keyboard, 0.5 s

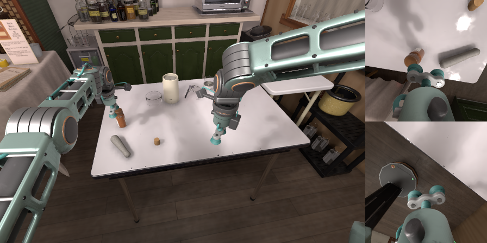R 115 424 378, -2 100 -2, 50 2 87, 40. L -304 510 600, -2 99 12, 3 12 -99, 40. Camera 643, 0 69 72, 100 0 0

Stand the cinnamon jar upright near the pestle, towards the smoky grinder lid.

L> d6 r89 s69
